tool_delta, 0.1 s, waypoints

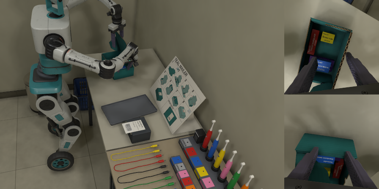R -31 1110 1546, -19 91 37, -89 0 -45, 66. L -83 995 1700, 6 100 7, 61 -10 78, 70. Base. Camera 1997, 6 65 76, 100 -9 0

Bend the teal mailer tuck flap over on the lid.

R505500508500502500499 L504482518501500500499 B500500500
